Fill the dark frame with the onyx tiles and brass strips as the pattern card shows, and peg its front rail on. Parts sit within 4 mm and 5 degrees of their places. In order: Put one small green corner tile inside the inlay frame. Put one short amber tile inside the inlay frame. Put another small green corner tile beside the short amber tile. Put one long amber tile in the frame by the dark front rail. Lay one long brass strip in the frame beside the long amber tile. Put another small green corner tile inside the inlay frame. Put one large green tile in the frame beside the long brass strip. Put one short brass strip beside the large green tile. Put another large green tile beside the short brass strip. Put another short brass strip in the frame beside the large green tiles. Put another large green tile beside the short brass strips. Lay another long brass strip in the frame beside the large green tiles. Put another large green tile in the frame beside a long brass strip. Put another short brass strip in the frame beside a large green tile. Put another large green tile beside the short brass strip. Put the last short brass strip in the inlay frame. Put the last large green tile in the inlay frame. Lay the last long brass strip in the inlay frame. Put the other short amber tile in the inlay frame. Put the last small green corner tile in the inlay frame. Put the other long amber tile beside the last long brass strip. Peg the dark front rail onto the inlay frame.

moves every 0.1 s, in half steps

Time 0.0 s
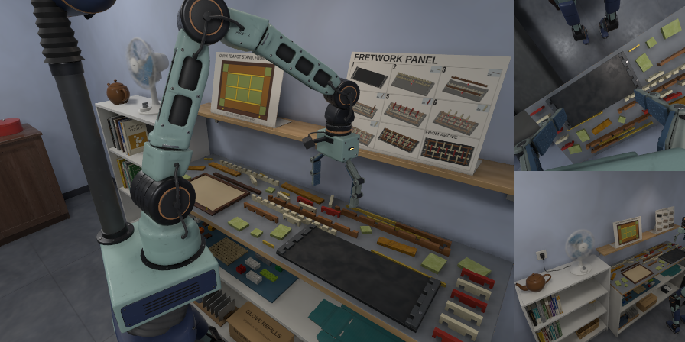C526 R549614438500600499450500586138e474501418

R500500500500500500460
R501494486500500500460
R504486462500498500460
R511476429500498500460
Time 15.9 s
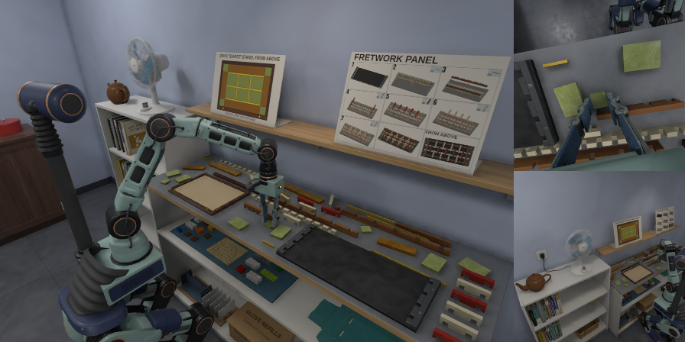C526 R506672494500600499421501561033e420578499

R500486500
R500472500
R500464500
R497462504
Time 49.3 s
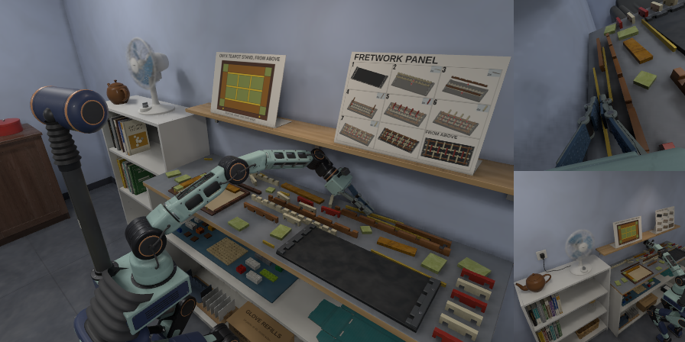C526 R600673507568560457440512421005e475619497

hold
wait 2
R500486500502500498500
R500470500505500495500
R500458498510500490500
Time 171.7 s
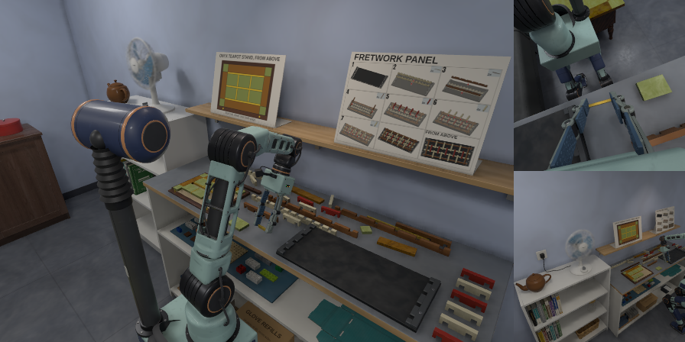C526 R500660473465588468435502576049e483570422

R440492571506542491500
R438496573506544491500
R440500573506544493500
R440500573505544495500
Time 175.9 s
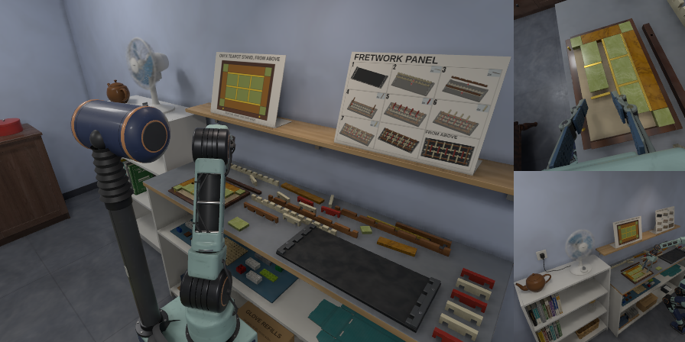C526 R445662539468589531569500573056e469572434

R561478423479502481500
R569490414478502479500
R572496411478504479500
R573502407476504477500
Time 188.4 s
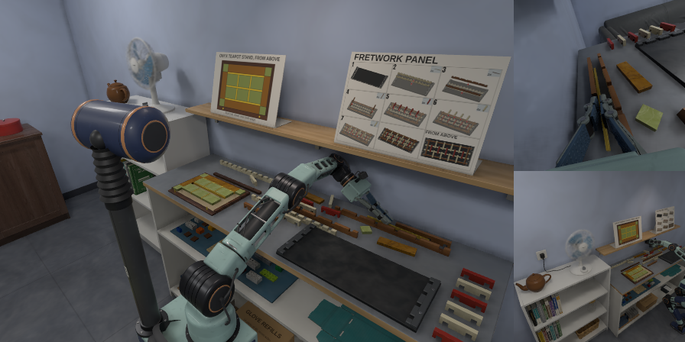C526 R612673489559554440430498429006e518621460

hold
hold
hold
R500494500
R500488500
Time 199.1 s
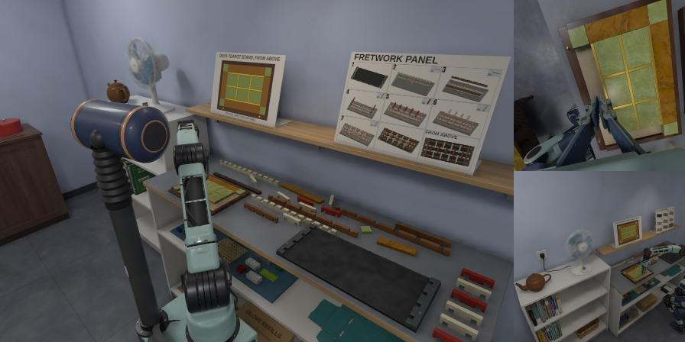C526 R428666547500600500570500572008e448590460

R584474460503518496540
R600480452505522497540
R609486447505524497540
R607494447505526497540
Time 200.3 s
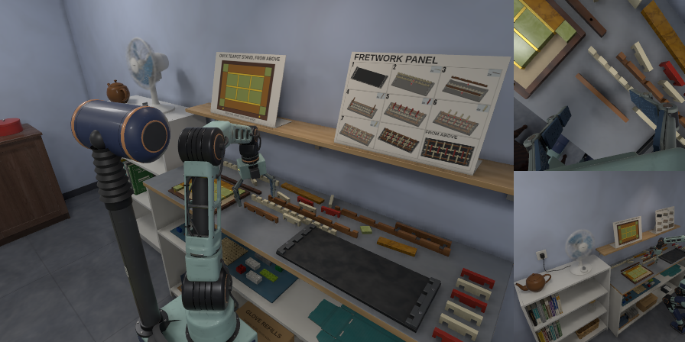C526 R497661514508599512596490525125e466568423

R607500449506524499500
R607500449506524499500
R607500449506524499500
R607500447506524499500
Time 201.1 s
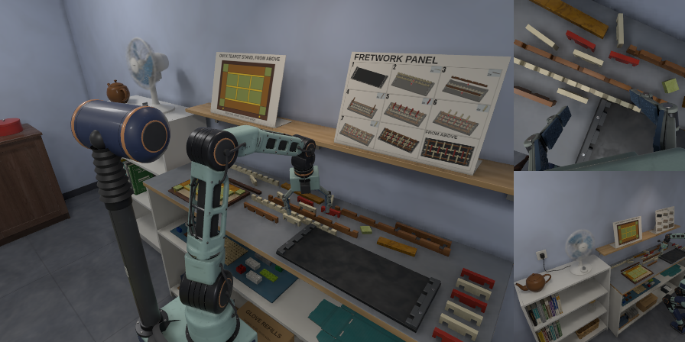C526 R541661491513597519599489489125e473567417

R604500444513524499500
R604498442513524499500
R605498440513524499500
R600500441513524499500
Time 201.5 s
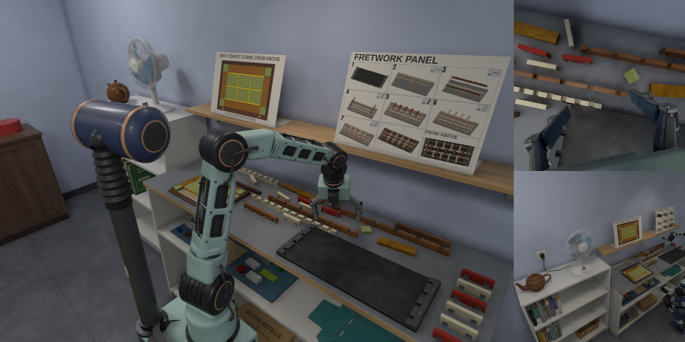C526 R567660476518595526594491468125e479568418

R602500442513524499500
R602502442513522499500
R606510445512522501500
R604520452510522502500
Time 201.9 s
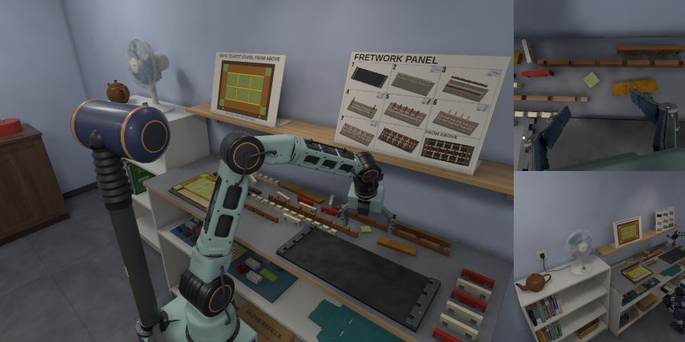C526 R589661463522592531588495452125e491572421

R600526464505518503500
R585526475504514503500
R564520485502510502500
R542512493500508502500
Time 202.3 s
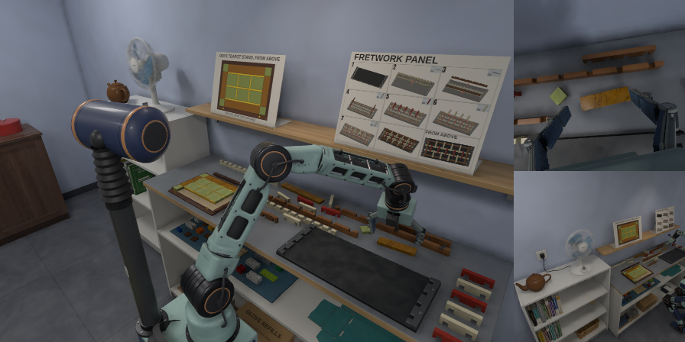C526 R606667457522592532582500443125e506581425

R521506498
hold
hold
hold
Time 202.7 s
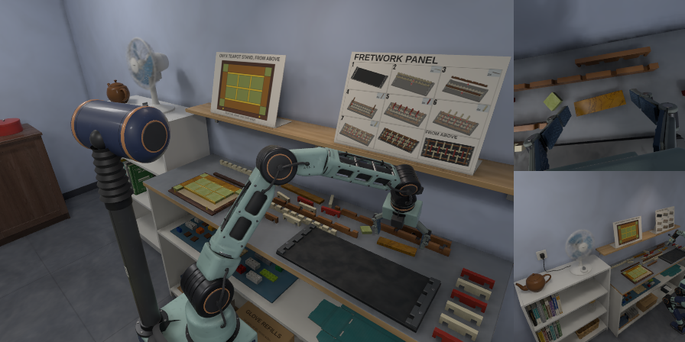C526 R610668456522592531581500441125e509582426

R499514506
R498528508500498498500
R498532508
R500526502
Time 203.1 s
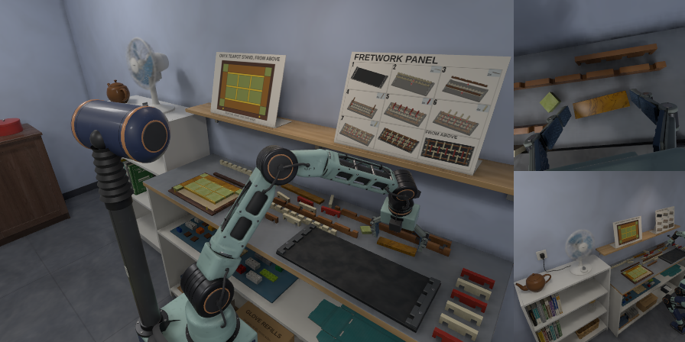C526 R610673458523592531581500442125e509583427

R500520500
R500512498
R500506498
hold
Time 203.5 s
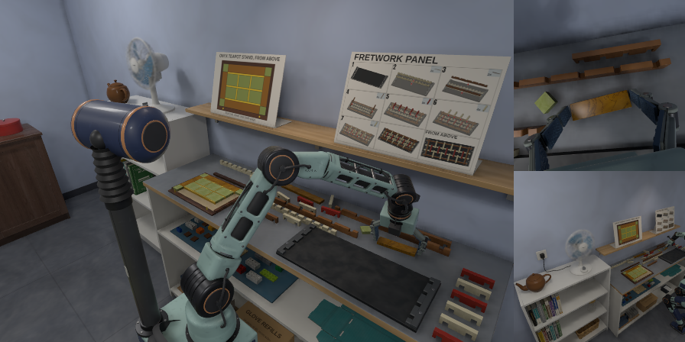C526 R610676458523592531581500442125e510584427

hold
R500500500500500500482
hold
hold
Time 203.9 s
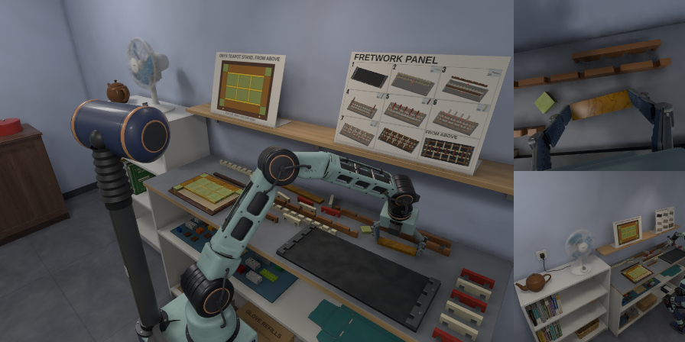C526 R610676458523592531581500442119e510584427

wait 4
R500500500
hold
hold
R500476500
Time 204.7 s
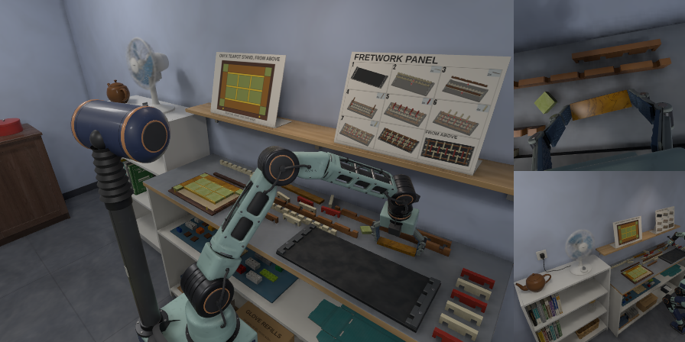C526 R610676458523592531581500442118e510584427

R493456503
R465450509500494500500
R434460521500488500500
R408466530498482500500
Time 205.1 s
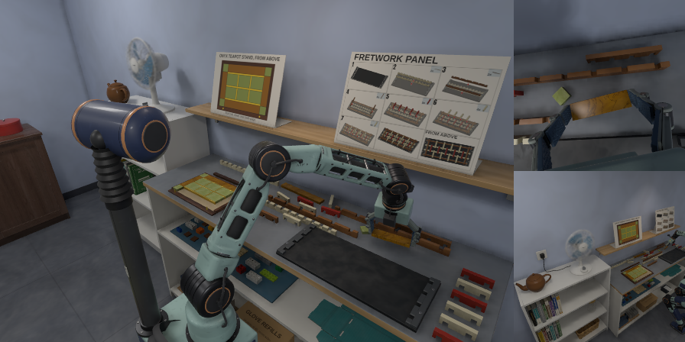C526 R603667460522592532584499445118e502578425

R392472537498478502500
R388482546497474504500
R391490553495472503500
R394496557493470503500
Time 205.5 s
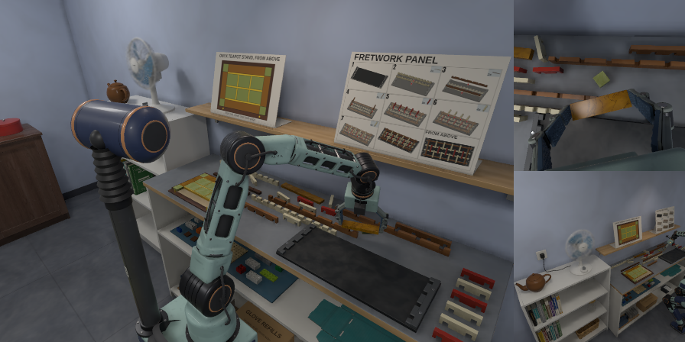C526 R579662470516593533592498462118e487571420

R394498557493468503500
R394500557493468503500
R394500559496468501500
R394500559498468502500
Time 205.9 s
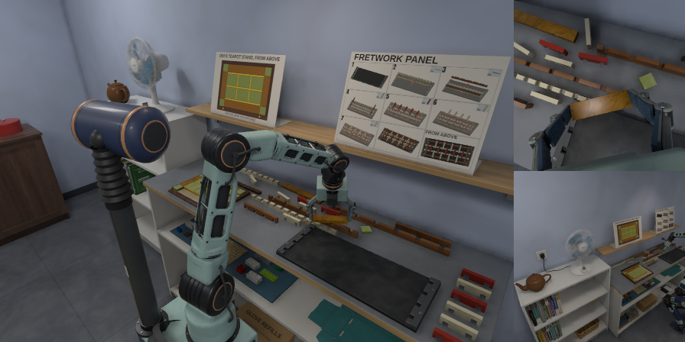C526 R556662483507595532599497485118e478568417

R394500557497468504500
R394500557497468504500
R396500558498470502500
R396500558500470502500
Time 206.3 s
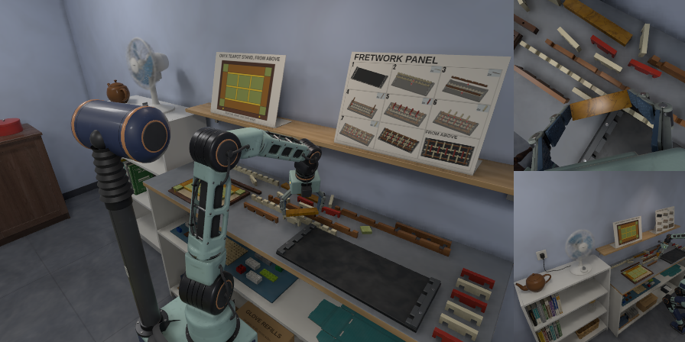C526 R532662496499595530600498509118e473567415

R396500558500468502500
R392500557502468502500
R394500555502470502500
R394498557503468505500
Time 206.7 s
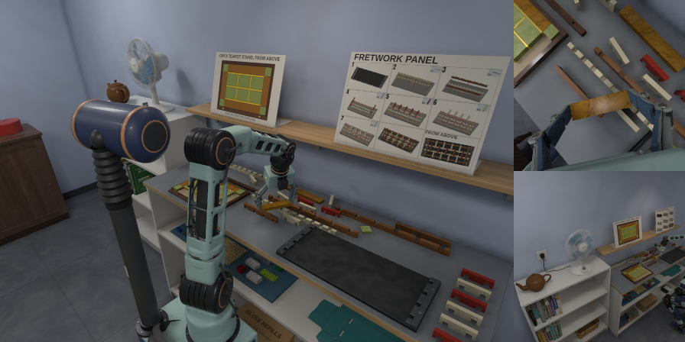C526 R509662509491595529595499532118e471567417

R396498556504468503500
R394498555504470503500
R392500557504470503500
R396504558505470503500
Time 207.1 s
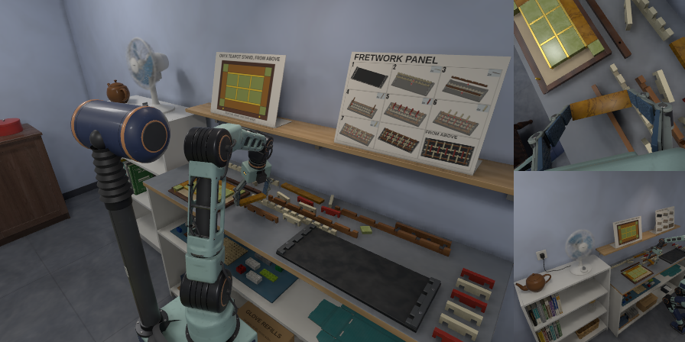C526 R488662521483595528586500551118e469568423

R396506556507470504500
R403514551507474506500
R417522544505478505500
R440522532504484503500
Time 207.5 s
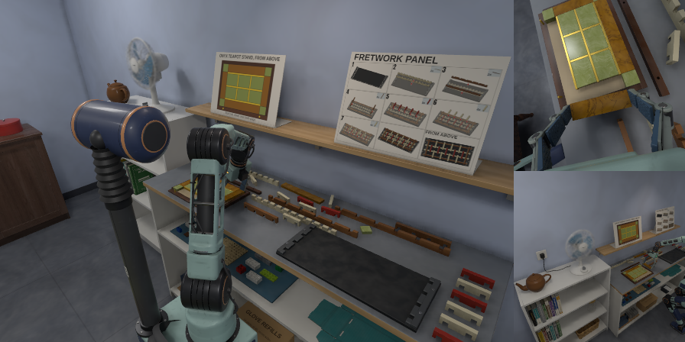C526 R467665533475593527573500568118e468571432

R463514521504490503500
R481504510
hold
R500500500
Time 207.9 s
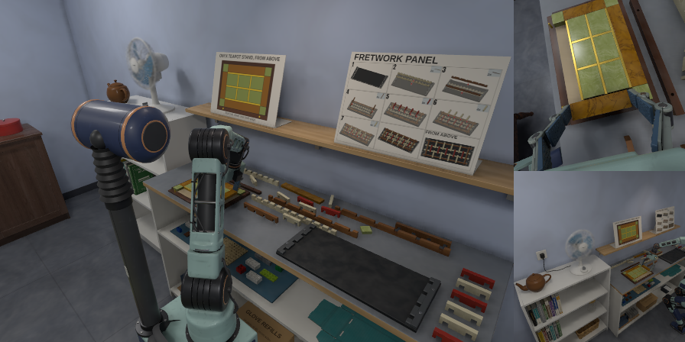C526 R459668537471592527568500573118e468572435

R502500500500500500500
hold
R502508498
R500518498
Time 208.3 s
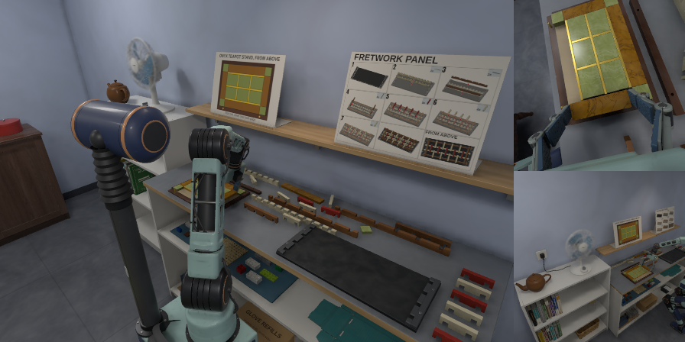C526 R459668537471592527568500573118e468572435

R500516500
R500510500
R500506502
R497502504
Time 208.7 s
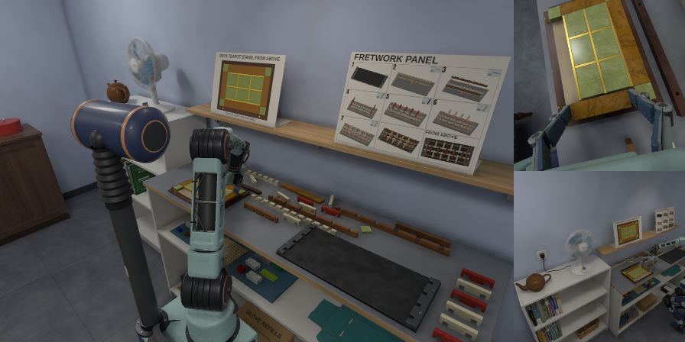C526 R459671537471592527568500573118e468573436

R495498503
R495500503
hold
R500502500
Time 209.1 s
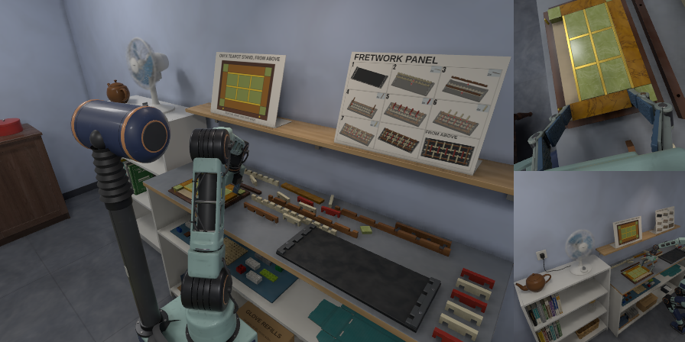C526 R459671537471592526568500573118e468573437

R500504498
R502506498
R502506498
R500508500
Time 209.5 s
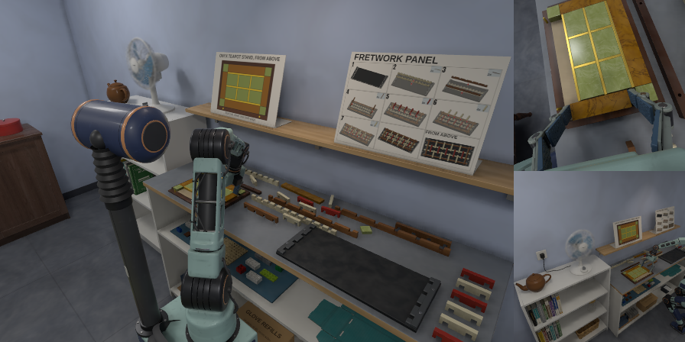C526 R459673537471592527568500573118e468573437

hold
hold
R500504500500500500510
R500504500500500500507
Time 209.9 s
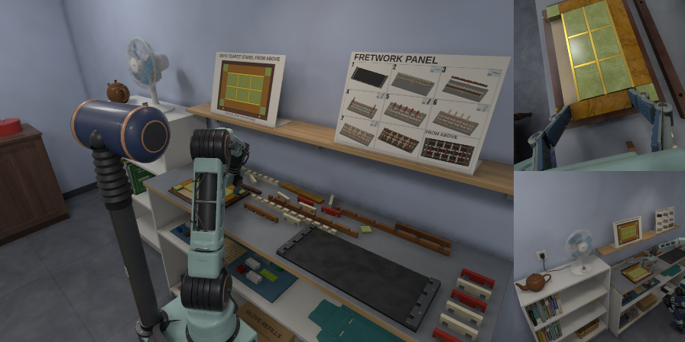C526 R459673537471592527568500573118e468573437

hold
hold
R500496498505500497500
R498488498513500488500
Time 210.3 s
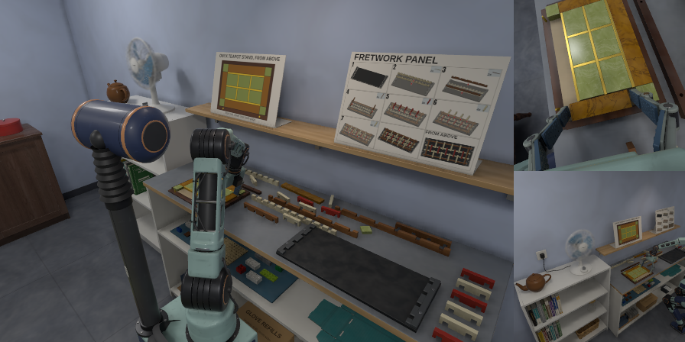C526 R459673537472592528568499573125e468573437

R496486499513500488500
R493494503508500493500
R494500511
R488500516
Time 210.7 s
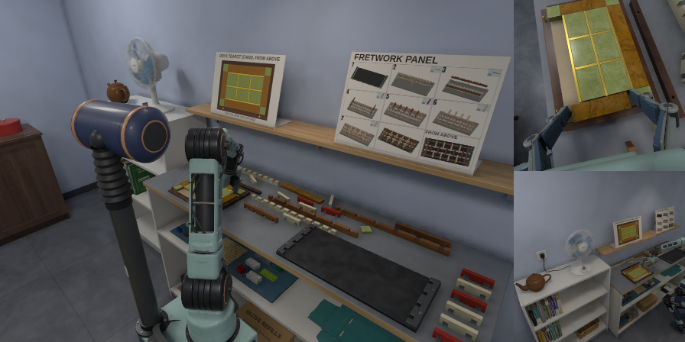C526 R458671538477591534568490573125e466571433

R492500519
R503500517
R511500515
R514500513
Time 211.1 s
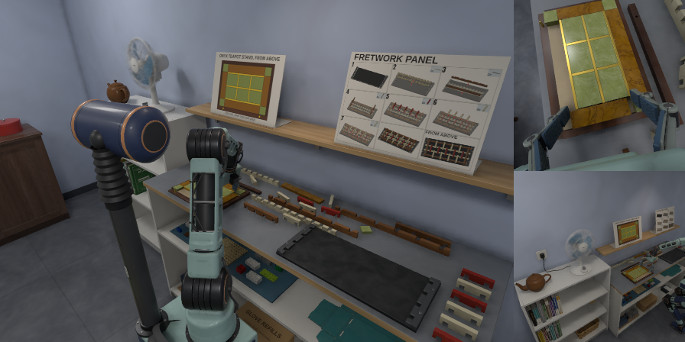C526 R457672541477592533568490573125e466573436

R512500513
R509500508
R505500505
hold
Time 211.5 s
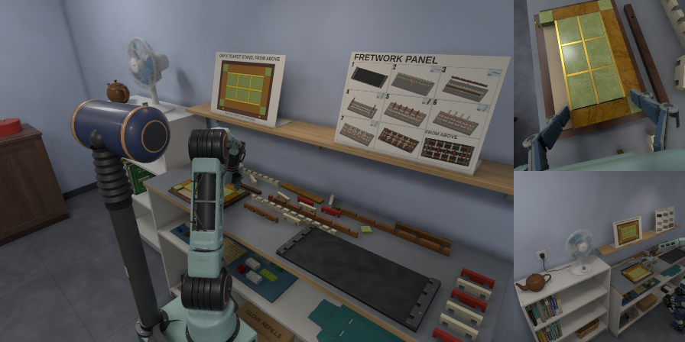C526 R459672543477592533568491573126e467574438

hold
R498498500
R496496497
R497484495
R501472494500498500500
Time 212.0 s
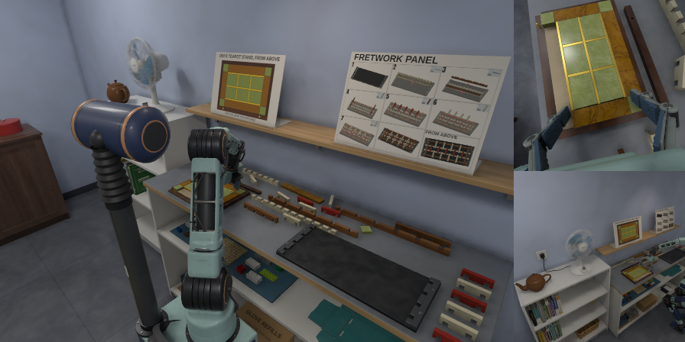C526 R459670543477591533568490573125e466573437

R525464489501490494500
R552464478504478489460
R574462467507468485460
R586464461508464483460
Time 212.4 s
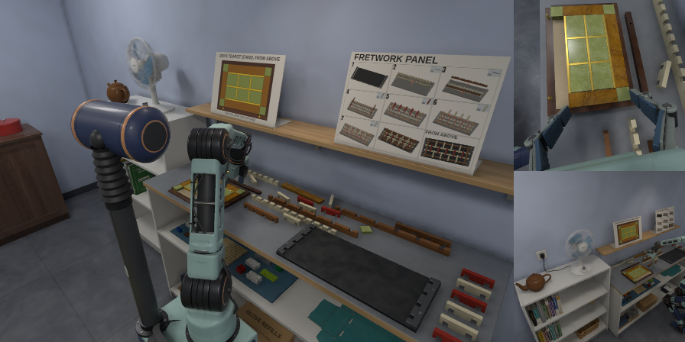C526 R469662538479592533555483582120e468571431

R593474458508462481460
R597488457508458481460
R599496455508458479460
R597498457510458480460
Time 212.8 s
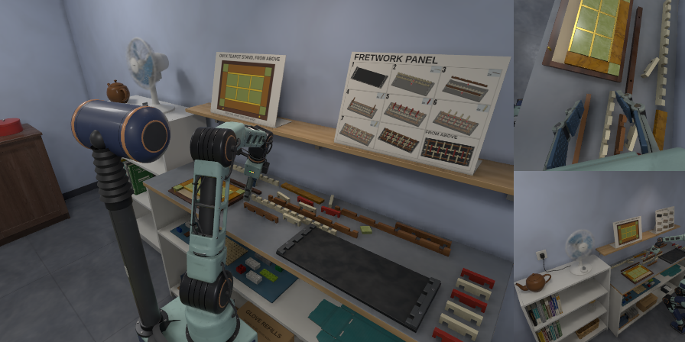C526 R487658530481592534529472592073e472569425

R597498455509458477500
R599498455509458477500
R595498457508458479500
R597500457506458479500
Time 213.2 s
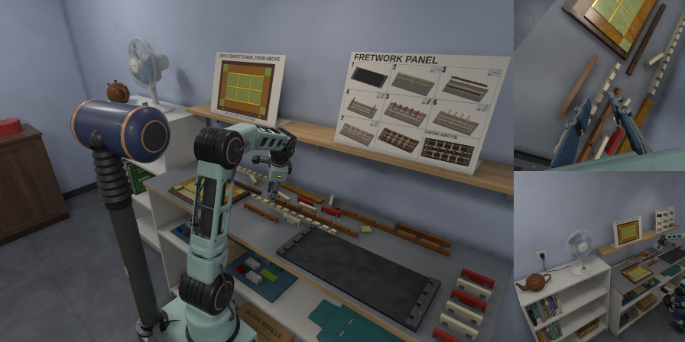C526 R511658518485592536489463592040e476568421

R599500457506458479500
R599500455506458479500
R597500457509458477500
R595502457509460477500
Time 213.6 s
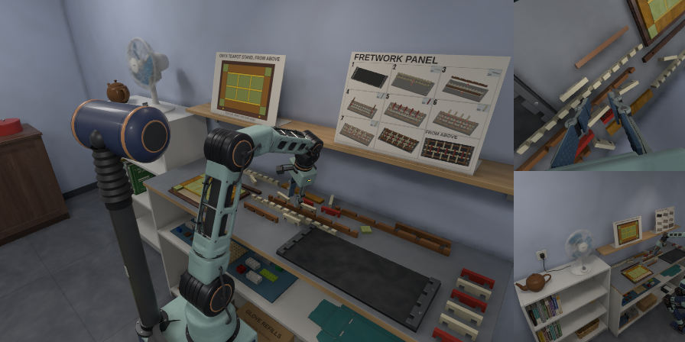C526 R531657510488592536459462583040e482569420

R599502455507458477500
R595502459506460479500
R597504457506460479500
R599502455507458477500
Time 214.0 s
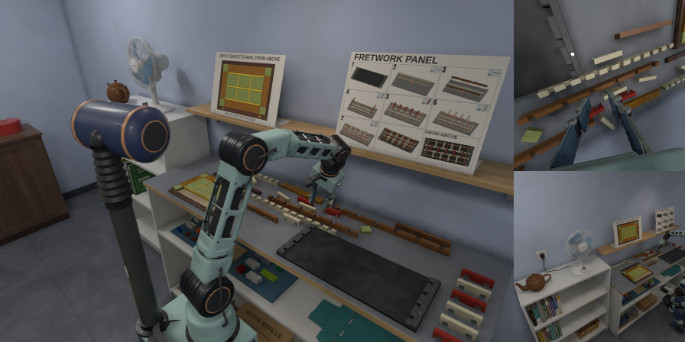C526 R554658498491592539427467560040e491572420

R597502455507458477500
R595502457507460477500
R596506453506458473500
R593508454504460472500
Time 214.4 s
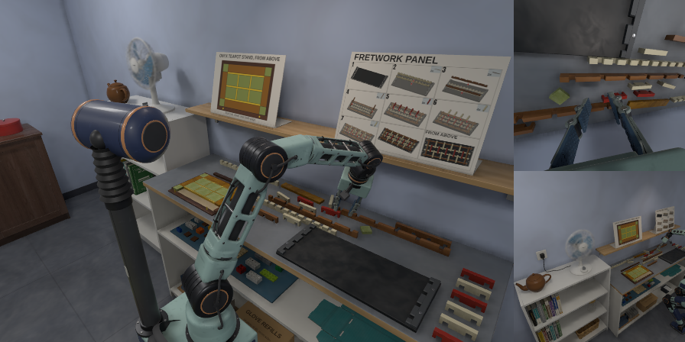C526 R576659488495591541407480531040e502576419

R578512461501464474500
R566516469499468477500
R547516479496478481500
R531516488495486485500
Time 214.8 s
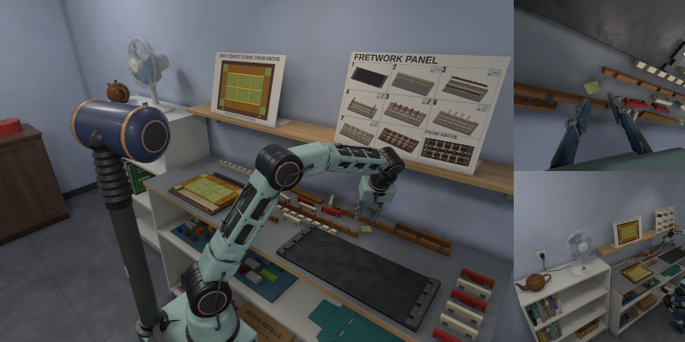C526 R591662481500592540400496508040e510581418

R513508495
hold
hold
R500500500
